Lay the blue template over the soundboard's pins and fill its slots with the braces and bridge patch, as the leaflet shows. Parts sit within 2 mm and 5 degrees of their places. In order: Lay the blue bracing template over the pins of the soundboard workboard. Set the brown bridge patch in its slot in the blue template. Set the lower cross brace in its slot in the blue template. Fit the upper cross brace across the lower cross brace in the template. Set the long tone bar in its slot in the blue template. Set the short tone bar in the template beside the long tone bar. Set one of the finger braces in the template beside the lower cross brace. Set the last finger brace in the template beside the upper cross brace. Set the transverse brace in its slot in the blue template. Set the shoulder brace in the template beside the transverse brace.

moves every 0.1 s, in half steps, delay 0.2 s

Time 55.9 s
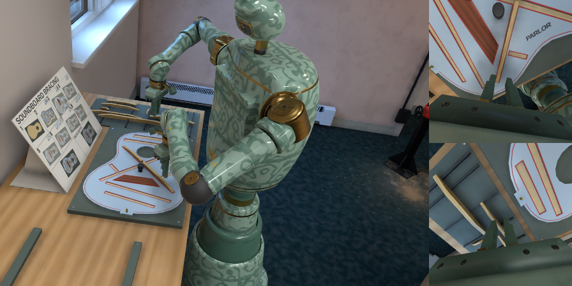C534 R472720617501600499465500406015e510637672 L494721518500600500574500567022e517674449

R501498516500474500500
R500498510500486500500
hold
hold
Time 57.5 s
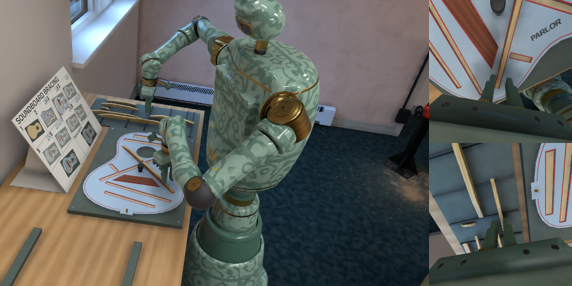C534 R461724624502600500496500400012e505637670 L494729518500600500574500567022e520679450

R416522502 L502504500
R440528503e448502466
R462532502
R484530501
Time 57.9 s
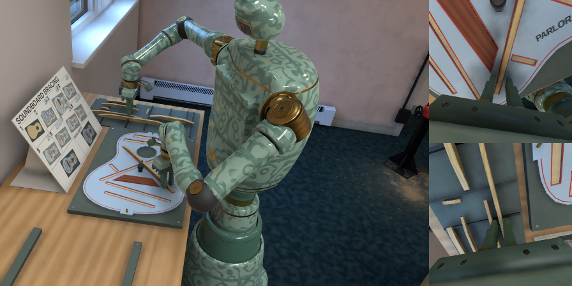C534 R440730625502600500496500400012e487638660 L494733518500600500574500567022e522682451

R498524502
R500512502
R502502500
hold
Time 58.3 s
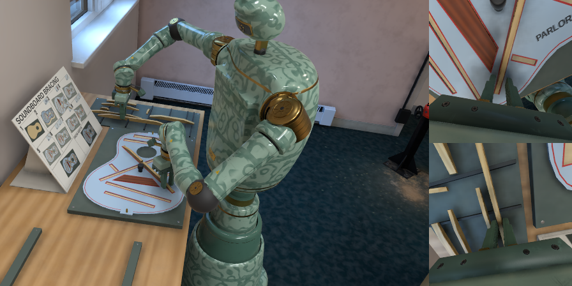C534 R436736625502600500496500400012e484639658 L494733518500600500574500567022e522682451

hold
hold
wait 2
R500500500500500500488 L500498500500500500478
hold
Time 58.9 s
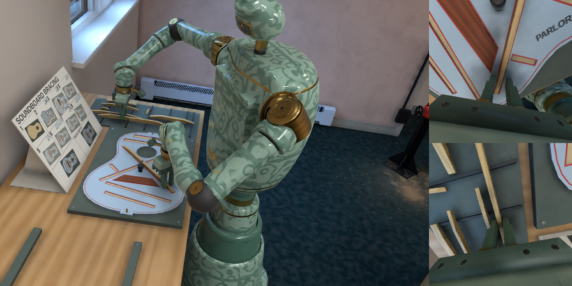C534 R436736625501600500496500400012e484639658 L494733518500600500574500567022e522682451

hold
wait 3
R502486500
R502468500
R502444498 L502500500
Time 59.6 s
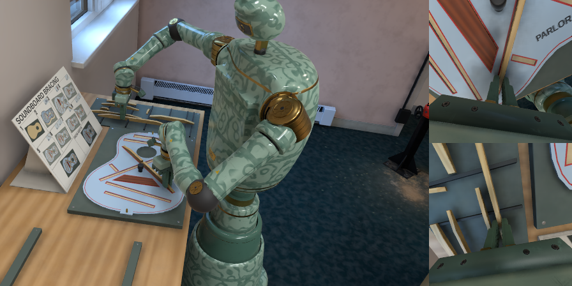C534 R436736625501600500496500400008e485639658 L494733518500600500574500567008e522682451

R502430498500502498500
R506438490500510498500
R511454479502518498500
R518476465502530498500
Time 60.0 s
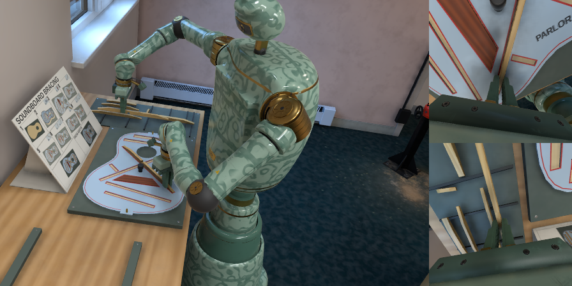C534 R436724625501600500494500400008e489636662 L494733518500600500574500567008e522682451

R528492453502544498500
R534498442502552496500
R533498438502554496500
R535500436502556496500
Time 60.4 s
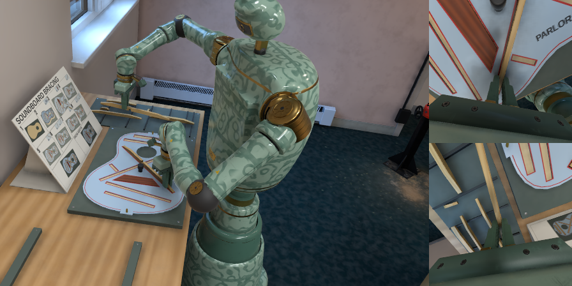C534 R441720616503600501468502405008e487636660 L494733518500600500574500567008e522682451

R535500436502556496500
R535498436500556496500e473498477
R537500436498556494500
R535498436498556496500
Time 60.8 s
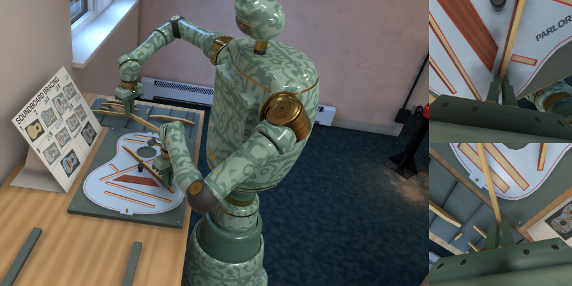C534 R447720604506600502437505423008e483636657 L494733518500600500574500567008e522682451

R535500436500558496500
R535498436498558496500
R535500436498556496500
R533500436498556496500
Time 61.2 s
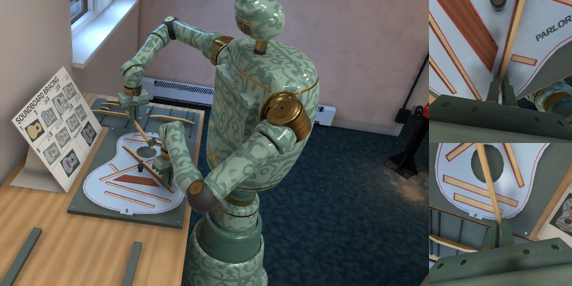C534 R454720591509600499411507456008e477637652 L494733518500600500574500567008e522682451

R533498434496556496500
R535498434496556496500
R535500434496556496500
R533500434496558496500e476516465
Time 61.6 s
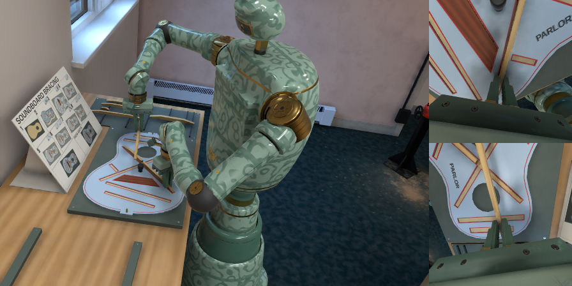C534 R462719575510599493400510501008e471641645 L494733518500600500574500567008e522682451

R531498437496558498500
R531498439496556498500
R531498439496554498500
R528502447496548498500
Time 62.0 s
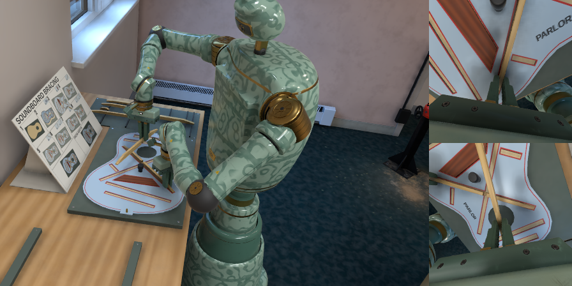C534 R469719561507599487410512542008e466646636 L494733518500600500574500567008e522682451

R522508455496538498500
R517522469496528500500
R511538483498516500500
R504536494498508500500
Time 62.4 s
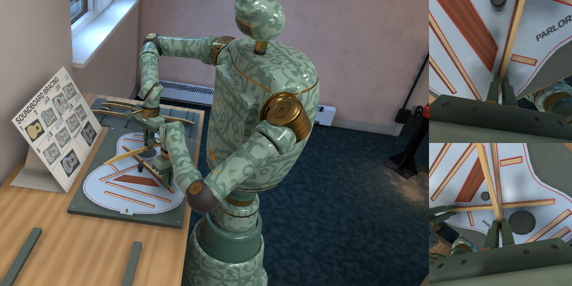C534 R474721550503598483428514568008e463652629 L494733518500600500574500567008e522682451

R502526498
R500512500
hold
hold
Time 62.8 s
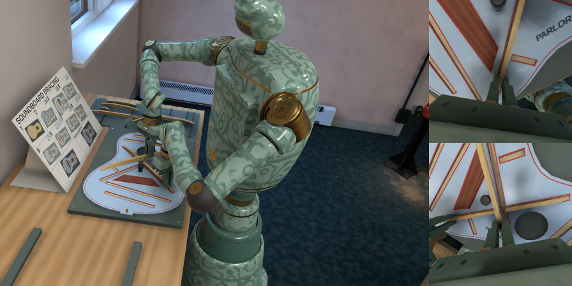C534 R475728548503598482432515572008e464656628 L494733518500600500574500567008e522682451

hold
hold
hold
R502500500
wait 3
R496506504
R494510508
R494510506
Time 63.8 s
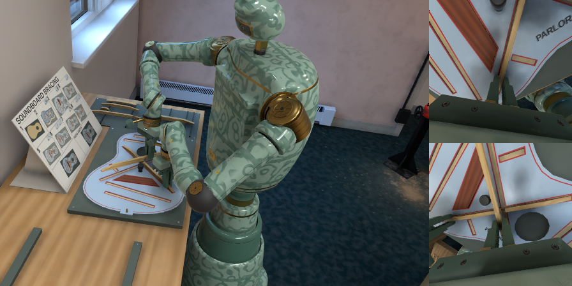C534 R475728548502598482432515572008e464656628 L494733518500600500574500567008e522682451

R496508504500500502500
R498506502
R500504500
R500504502
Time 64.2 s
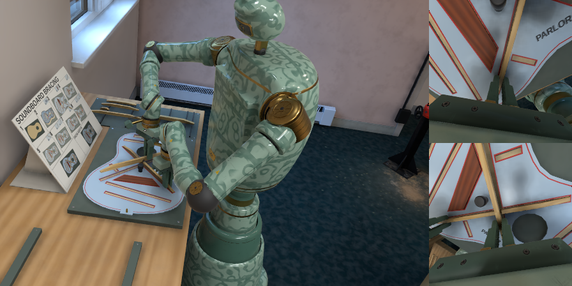C534 R474730550502598482432514572008e465656629 L494733518500600500574500567008e522682451

R498502504500500502500
R500504502512502509500
R502506498525502517500
R502508498521502513500
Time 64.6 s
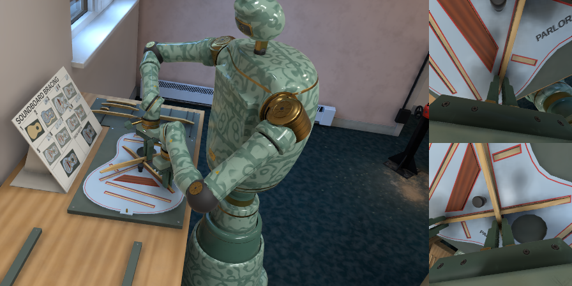C534 R474731550502598482432514572008e465657629 L494733518500600500574500567008e522682451

R502506500508500504500
R504502502502500498500
R504502504
R504502502
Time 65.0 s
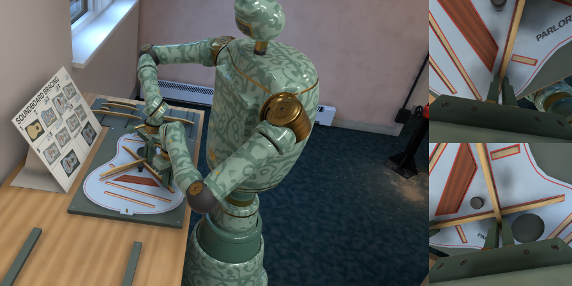C534 R474732550494600495432500573008e461657620 L494733517500600500574500567008e522682451

R504500502502500500500
R504500502
R504502502502500498500
hold
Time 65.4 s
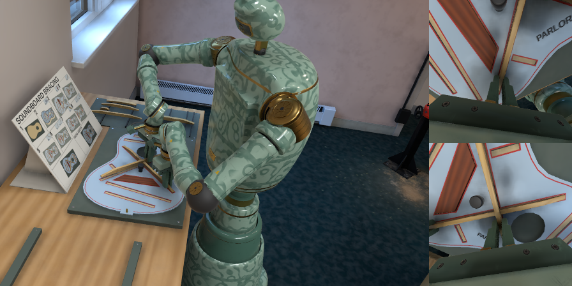C534 R474733550495600496432500573008e461657620 L494733518500600500574500567008e522682451

R502502502502500498500
R502504502502500496500
R502504500504500496500
R502506500504500496500
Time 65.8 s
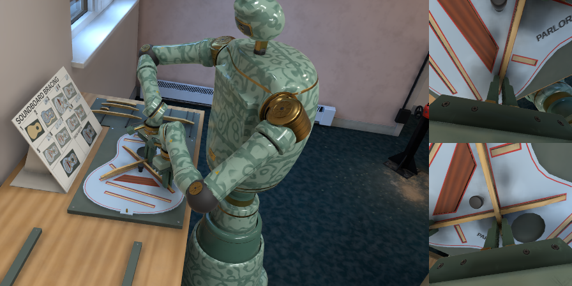C534 R474733550496600497432500573008e461657619 L494733518500600500574500567008e522682451

R502504500504500496500
R502504500504500496500
hold
R500502500
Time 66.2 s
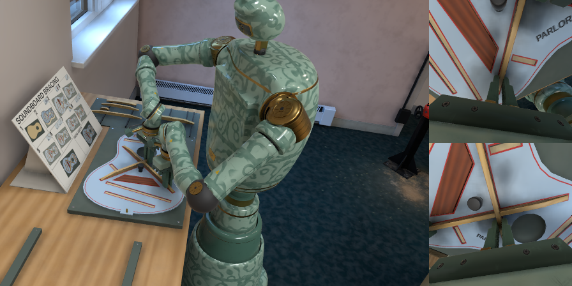C534 R474734550499600500432500573008e461657618 L494733518500600500574500567008e522682451

R500502498
hold
hold
hold
R500500500500500500500
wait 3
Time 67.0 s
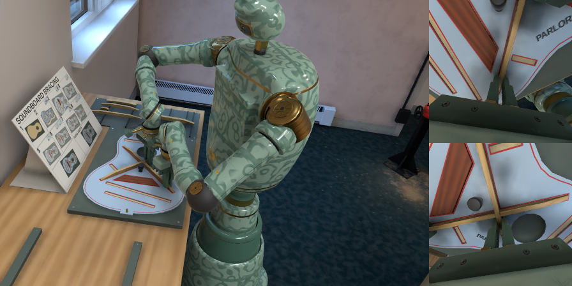C534 R474734550500600500432500573008e461657618 L494733518500600500574500567008e522682451

R500500500500500500510 L500498500500500500514
R500500500500500500508
hold
hold
hold
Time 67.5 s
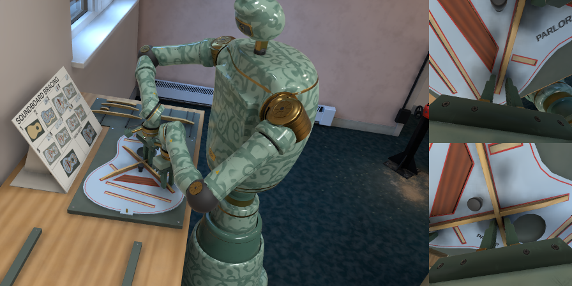C534 R474734550500600500432500573016e461657618 L494733518500600500574500567022e522682451

hold
R502486500 L502488500
R500474500 L500470500
R500460504 L500444500
R498456510500502500500 L500424498
R489468527500508500500 L495422488502500500500
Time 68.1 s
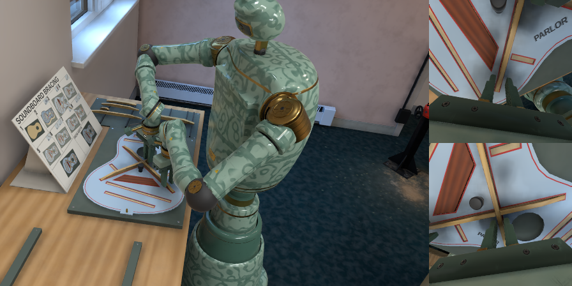C534 R474730550500600500432500573016e460654618 L494729518500600500574500567022e519677449

R480484547502514500500 L491432472504500500500e493458466
R469494573502520500500 L482452445508498502500e524480447
R460498594500526500500 L472470419512498501500e551494430
R455498606500530500500 L466480401516498501500e569502425
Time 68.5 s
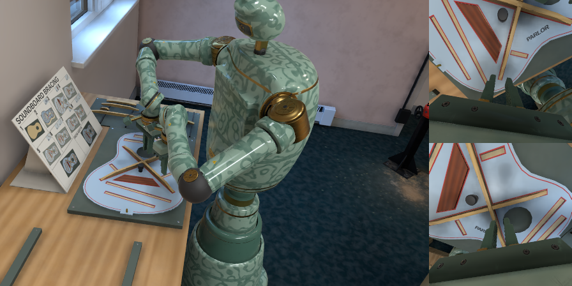C534 R471725558500600501438499578016e463650629 L492713513499600503574499567022e517669442

R449498610500530500500 L463482392516498503500e575502429
R441498607502530500500 L461482390516496505500
R434498603502530500500 L461482388516496505500
R426496599500528500500 L461480388516496503500
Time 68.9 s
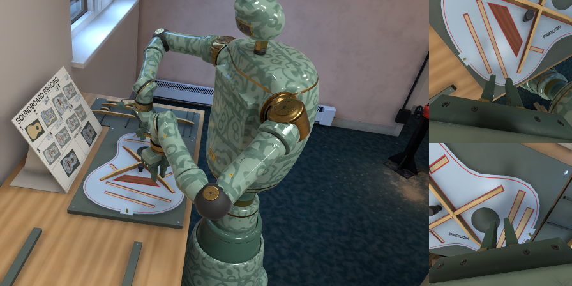C534 R461724580500600500456500590016e476645649 L485708492497599515573492568022e532668427

R420496596500526500500 L461480388516498503500
R416498588502524500500 L461480390516498505500
R412498584502522500500 L461482392516496505500e527494485
R408498582500522500500 L463482396516496505500e514496491
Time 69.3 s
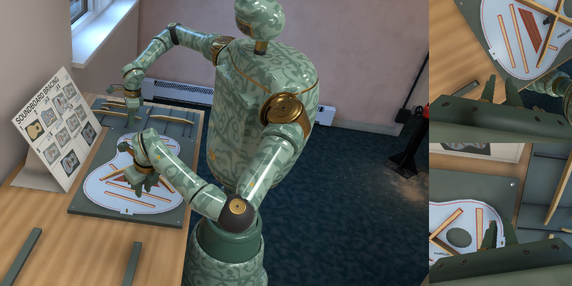C534 R445724602501600500476500597016e483642657 L476704468494596527572486568022e543665419

R407498580500522502500 L466482403514498505500
R413498574502520502500 L470486419510498506500
R421498568502518502500 L477488439508498504500
R436498555500516502500 L486492459506498502500
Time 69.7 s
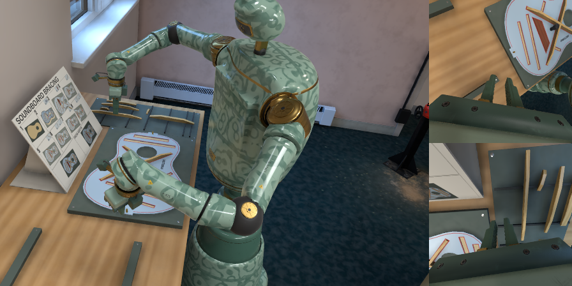C534 R425724620501600501492500600016e481642655 L468700446490592538571480567022e544664417

R452498542500512502500e475500477 L491494476
R467498527502508500500 L496498490
R479498515 L500500498
R490500508500502502500
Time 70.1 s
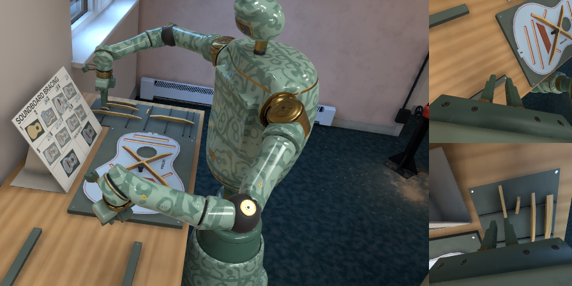C534 R413723631501600500503500600016e476643650 L464699438489590542571478567022e542662418

hold
hold
hold
hold
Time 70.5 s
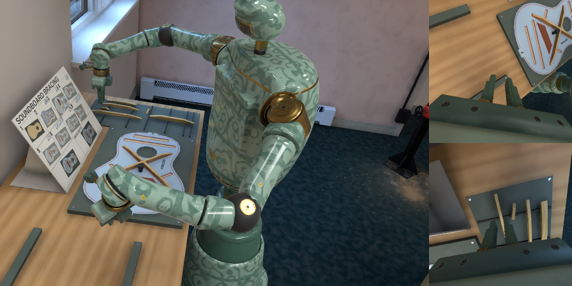C534 R411724633501600501504499600016e476643650 L465699438489590542571478567022e542662418

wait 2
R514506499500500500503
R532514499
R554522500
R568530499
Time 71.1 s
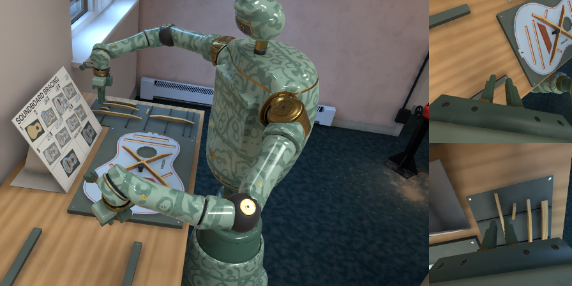C534 R413725632501600501504499600019e478643652 L464699438489590542571478567022e542662418

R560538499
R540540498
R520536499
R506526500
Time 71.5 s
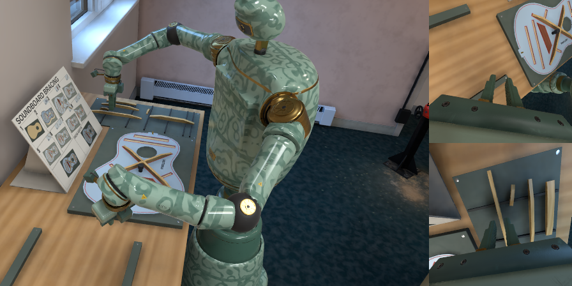C534 R425732632500600501504499600019e484644657 L465699438489590542571478567022e542662418

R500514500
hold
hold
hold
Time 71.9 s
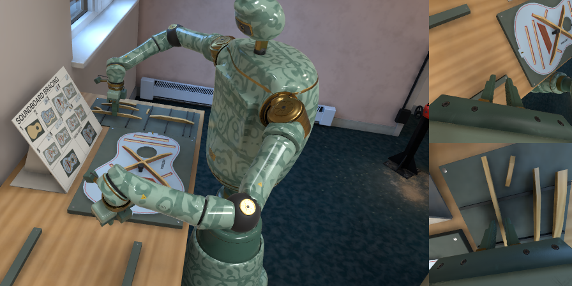C534 R426737632501600500504500600019e483645656 L465699438489590542571478567022e542662418

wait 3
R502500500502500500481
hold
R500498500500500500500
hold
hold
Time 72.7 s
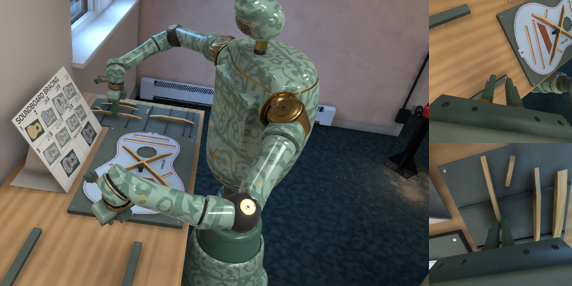C534 R427737632501600501504499600007e483645656 L465699438489590542571478567022e542662418

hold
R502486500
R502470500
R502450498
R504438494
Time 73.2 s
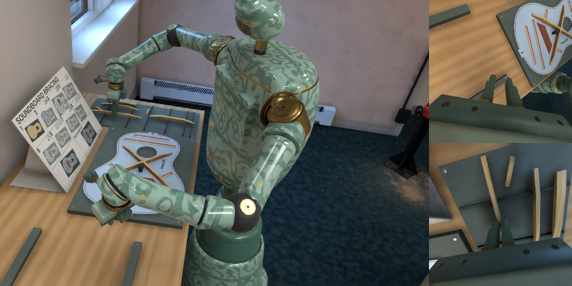C534 R427735632501600501504499600007e484644657 L464699438489590542571478567022e542662418

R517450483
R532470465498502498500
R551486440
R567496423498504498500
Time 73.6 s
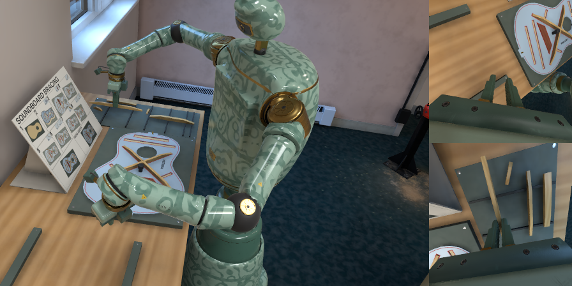C534 R429724629500600501504499600007e488640660 L465699438489590542571478567022e542662418

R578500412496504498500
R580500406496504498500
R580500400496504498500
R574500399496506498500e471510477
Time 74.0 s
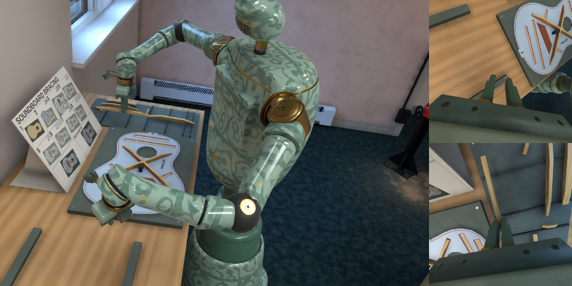C534 R443723612501600499507501600007e488641661 L465699438489590542571478567022e542662418

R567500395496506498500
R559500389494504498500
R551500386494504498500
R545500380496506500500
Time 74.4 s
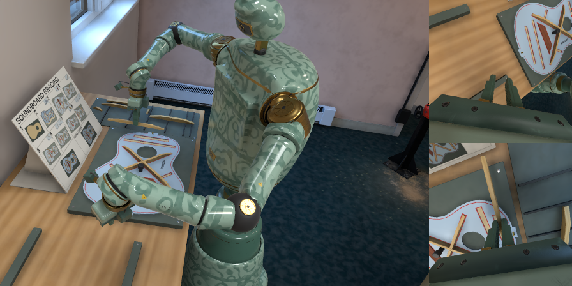C534 R458723589501600496511503599007e480645654 L465699438489590542571478567022e542662418

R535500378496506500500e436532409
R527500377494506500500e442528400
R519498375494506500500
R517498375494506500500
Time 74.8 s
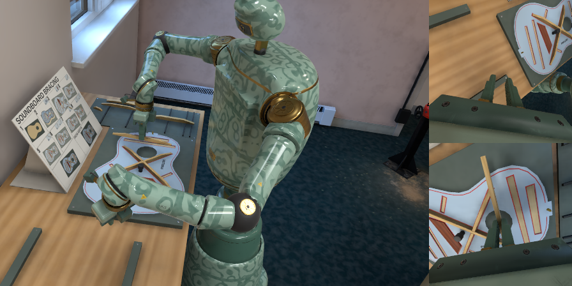C534 R466723564501600493515506599007e466652635 L465699438489590542571478567022e542662418

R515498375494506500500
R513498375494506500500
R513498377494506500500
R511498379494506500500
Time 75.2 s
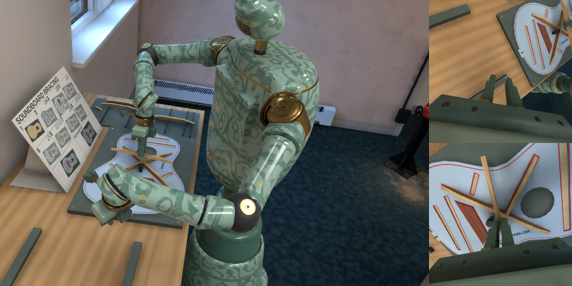C534 R469723537501600490520509598007e459658610 L465699438489590542571478567022e542662418

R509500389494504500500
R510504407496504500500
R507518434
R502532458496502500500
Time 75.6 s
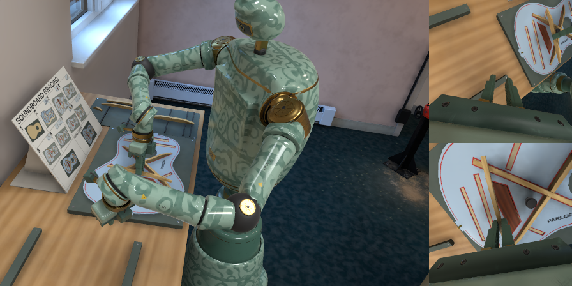C534 R471723512501599487524512596007e459661588 L465699438489590542571478567022e542662418

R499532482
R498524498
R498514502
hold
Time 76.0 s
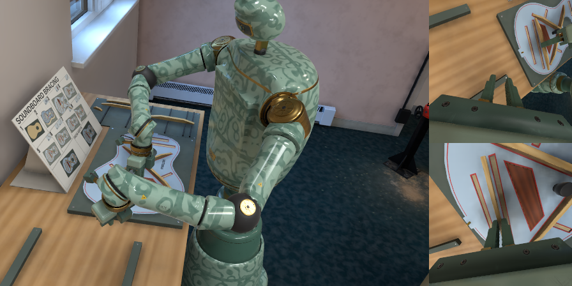C534 R472728504500599486525514596007e462664583 L465699438489590542571478567022e542662418

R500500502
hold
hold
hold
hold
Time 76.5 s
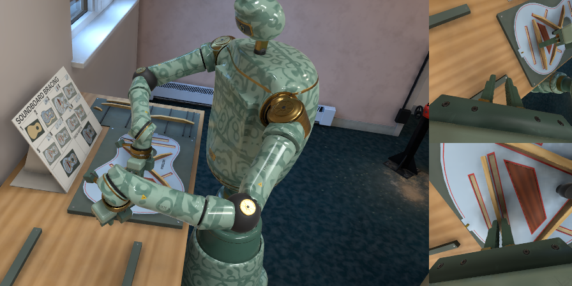C534 R472730504500599486525514596007e462665583 L465699438489590542571478567022e542662418

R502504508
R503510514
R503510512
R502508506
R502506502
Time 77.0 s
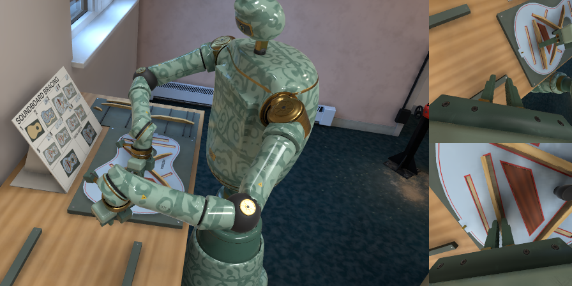C534 R472732506500599485525514596007e462666585 L465699438489590542571478567022e542662418

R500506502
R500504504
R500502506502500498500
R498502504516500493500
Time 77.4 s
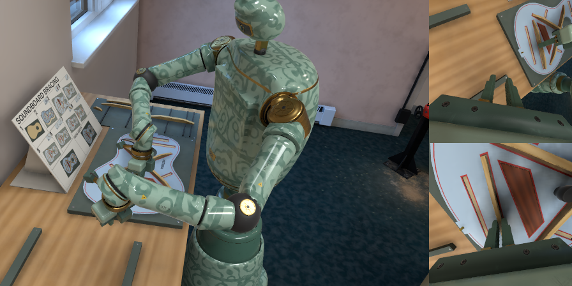C534 R472733507500599485525514596007e462667585 L465699438489590542571478567022e542662418

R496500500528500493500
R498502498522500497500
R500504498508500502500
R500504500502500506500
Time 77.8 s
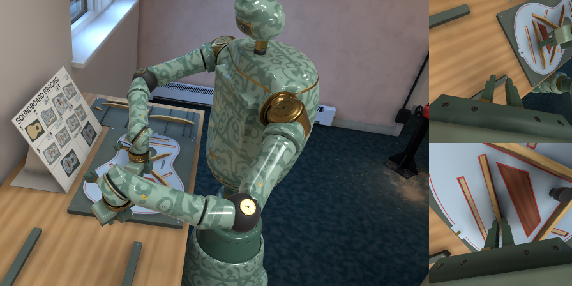C534 R471734507504600500525499597007e463664578 L465699438489590542571478567022e542662418

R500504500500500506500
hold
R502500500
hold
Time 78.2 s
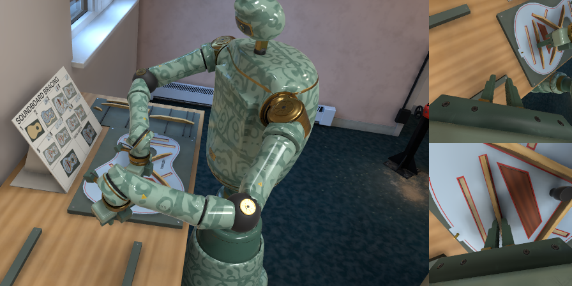C534 R471735507501600501525499597007e463664577 L465699438489590542571478567022e542662418

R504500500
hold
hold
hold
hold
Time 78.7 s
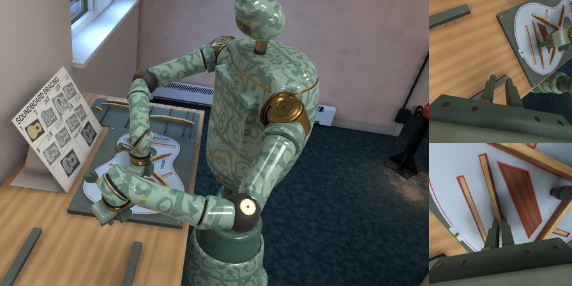C534 R472735507501600500525499597007e463664577 L465699438489590542571478567022e542662418

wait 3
R502500500502500502510
R502500500502500502508
R502500500500500500500
hold
R500498502
hold
